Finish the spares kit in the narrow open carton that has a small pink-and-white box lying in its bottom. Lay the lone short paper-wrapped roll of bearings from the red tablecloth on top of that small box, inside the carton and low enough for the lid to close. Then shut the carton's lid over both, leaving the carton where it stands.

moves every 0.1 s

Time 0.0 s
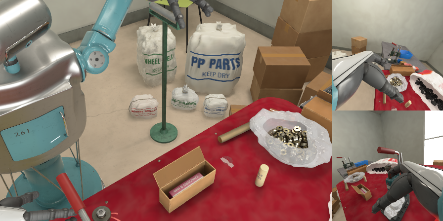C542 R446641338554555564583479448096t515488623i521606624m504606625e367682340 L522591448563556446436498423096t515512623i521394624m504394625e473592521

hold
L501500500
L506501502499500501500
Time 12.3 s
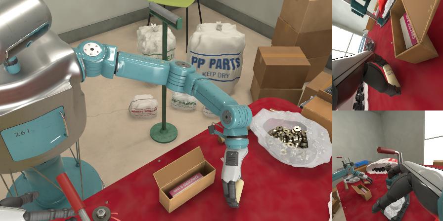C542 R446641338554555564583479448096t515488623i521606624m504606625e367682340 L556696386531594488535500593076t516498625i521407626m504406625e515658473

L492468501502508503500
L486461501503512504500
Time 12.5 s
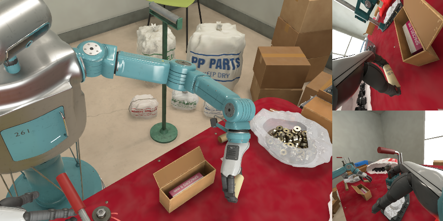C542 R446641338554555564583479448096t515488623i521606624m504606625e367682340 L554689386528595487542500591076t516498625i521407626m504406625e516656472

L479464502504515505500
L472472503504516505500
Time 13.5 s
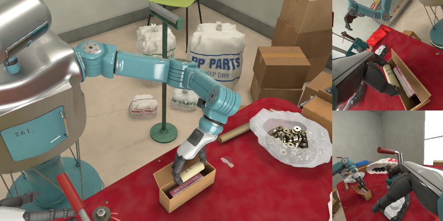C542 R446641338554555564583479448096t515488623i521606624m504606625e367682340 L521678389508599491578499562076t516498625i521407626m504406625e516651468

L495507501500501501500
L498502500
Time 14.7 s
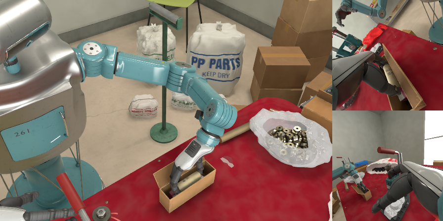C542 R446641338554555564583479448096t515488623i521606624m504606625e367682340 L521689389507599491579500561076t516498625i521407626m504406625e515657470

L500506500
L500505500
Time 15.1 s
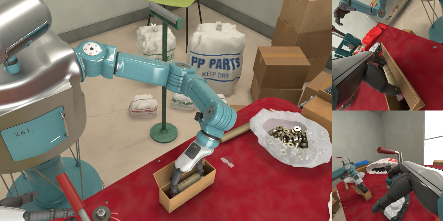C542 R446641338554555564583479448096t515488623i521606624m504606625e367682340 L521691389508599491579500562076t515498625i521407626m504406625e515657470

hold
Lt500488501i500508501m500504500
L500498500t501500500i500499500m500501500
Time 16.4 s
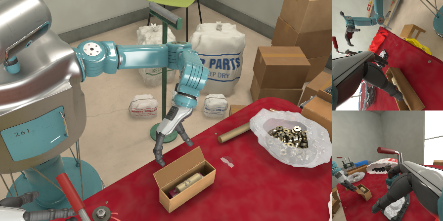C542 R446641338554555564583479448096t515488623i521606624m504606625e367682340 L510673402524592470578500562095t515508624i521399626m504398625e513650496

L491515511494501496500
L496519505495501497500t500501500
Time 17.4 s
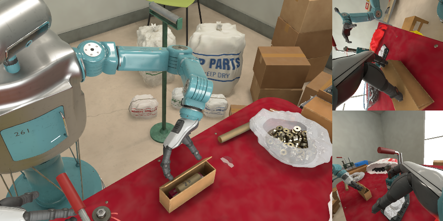C542 R446641338554555564583479448096t515488623i521606624m504606625e367682340 L518679393528589463579500561096t515509624i521398626m504397625e514653490

L513509483
L510508487
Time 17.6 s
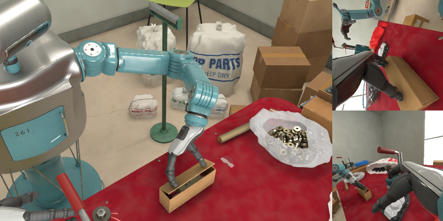C542 R446642338554555564583479448096t515488623i521606624m504606625e367682340 L521681389528589463579500561096t515509624i521398626m504397625e515655486

L505505493
L501504498
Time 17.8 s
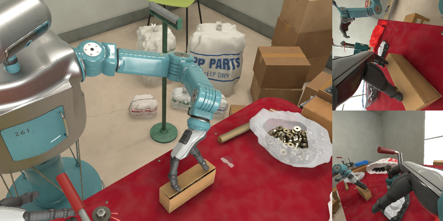C542 R446641338554555564583479448096t515488623i521606624m504606625e367682340 L522682387528589463579500561096t515509624i521398626m504397625e515656484

hold
L500502501
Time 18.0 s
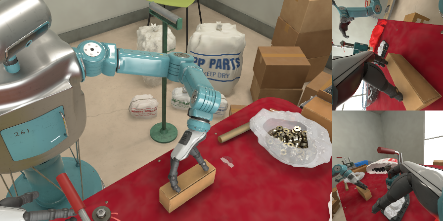C542 R446641338554555564583479448096t515488623i521606624m504606625e367682340 L522683387529589463579500561096t515509624i521398625m504397625e515656484

L500502500
L500502500
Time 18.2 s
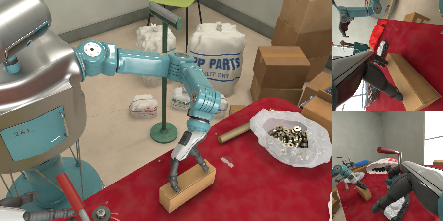C542 R446641338554555564583479448096t515488623i521606624m504606625e367682340 L522683387529588463579500562096t515509624i521398625m504397625e515656484

hold
hold
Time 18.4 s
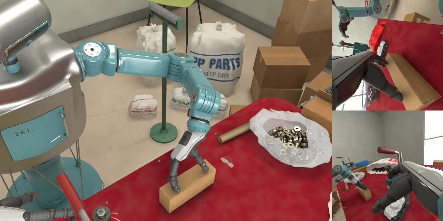C542 R446641338554555564583479448096t515488623i521606624m504606625e367682340 L522683387529588463579500562096t515509624i521398625m504397625e515656484

L499489502t500502499i500497499m500497500
L496477505t500503499i501495498m500496500
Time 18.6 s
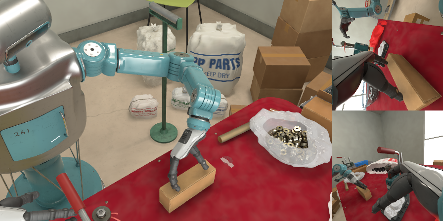C542 R447641338554555564583479448096t515488623i521606624m504606625e367682340 L522680388529589463579500562096t515509624i521397625m504396625e515656484

L492465509t500503499
L488459513i500498500
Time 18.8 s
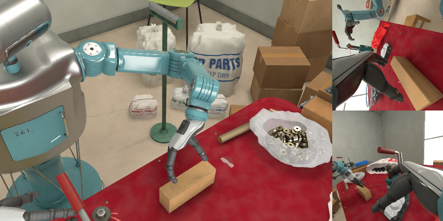C542 R446641338554555564583479448096t515488623i521606624m504606625e367682340 L520672390529588463579500562096t515511623i522394624m504394625e515653485

L485459516
L483462518500500500500
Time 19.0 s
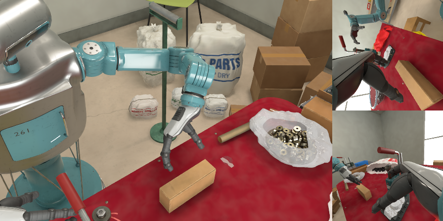C542 R446641338554555564583479448096t515488623i521606624m504606625e367682340 L516664393529588463579500562096t515512623i521394624m504394625e515650486

L484468518e500485510
L486473515
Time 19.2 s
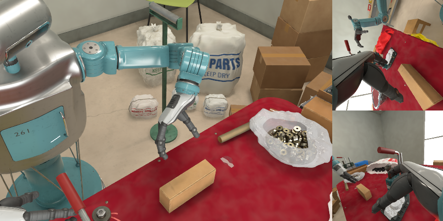C542 R446642338554555564583479448096t515488623i521606624m504606625e367682340 L513657397529588463579500562096t515512623i521395625m504394625e515647489

L490480511
L493486508
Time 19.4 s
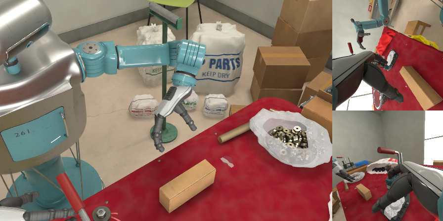C542 R446641338554555564583479448096t515488623i521606624m504606625e368682339 L511653399529588463579500562096t515512623i521396625m504394625e515645490

L496493505
hold
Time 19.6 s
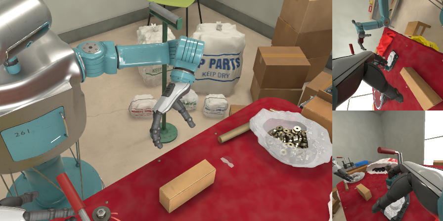C542 R446641338554555564583479448096t515488623i521606624m504606625e368682339 L510652400529588463579500562096t515512623i521396625m504394625e515645490

hold
hold
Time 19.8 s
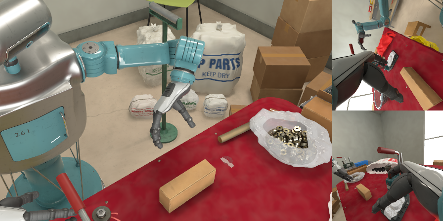C542 R446641338554555564583479448096t515488623i521606624m504606625e368682340 L510652400529588463579500562096t515512623i521396625m504394625e515645490

hold
hold
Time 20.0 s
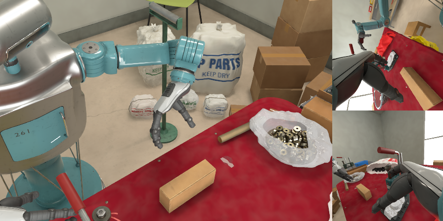C542 R446641338554555564583479448096t515488623i521606624m504606625e368682340 L510652400529588463579500562096t515512623i521396625m504394625e515645490

hold
hold
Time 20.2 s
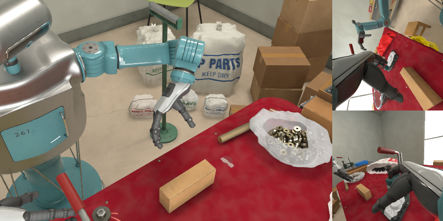C542 R446641338554555564583479448096t515488623i521606624m504606625e368682340 L510652400529588463579500562096t515512623i521396625m504394625e515645490

hold
hold
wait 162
done
